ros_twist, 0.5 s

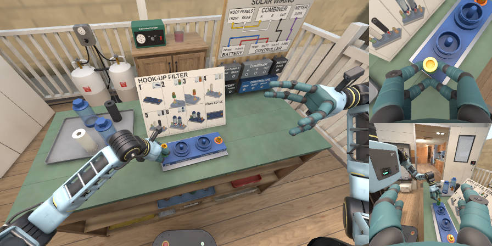R 389 -264 1235, -9 99 -7, 99 9 6, 112, tips 19 -66 131, 19 66 131, -19 66 131, -19 -66 131. L 433 85 951, 40 -31 -86, -64 -77 -2, 18, tips 19 17 130, 19 -18 131, -19 -5 127, -19 5 127. Base. Camera 127 -3 1487, 65 -2 -76, -3 -100 0

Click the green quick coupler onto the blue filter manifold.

right_twist: {linear: {x: -0.002, y: 0.000, z: 0.001}, angular: {x: 0.00, y: 0.00, z: 0.00}}
right_gripper: {position: 0.112}
right_thumb: {thumb_x: 0.000, thumb_y: 0.000, thumb_z: 0.000}
right_index: {index_x: 0.000, index_y: 0.000, index_z: 0.000}
right_middle: {middle_x: 0.000, middle_y: 0.000, middle_z: 0.000}
right_ring: {ring_x: 0.000, ring_y: 0.000, ring_z: 0.000}
left_twist: {linear: {x: 0.002, y: -0.004, z: -0.027}, angular: {x: 0.00, y: 0.00, z: 0.00}}
left_gripper: {position: 0.002}
left_thumb: {thumb_x: -0.001, thumb_y: -0.024, thumb_z: -0.021}
left_index: {index_x: 0.000, index_y: 0.027, index_z: -0.033}
left_middle: {middle_x: 0.000, middle_y: 0.026, middle_z: -0.030}
left_ring: {ring_x: 0.000, ring_y: -0.026, ring_z: -0.030}
cmd_vel: {linear: {x: 0.000, y: 0.000}, angular: {z: 0.000}}
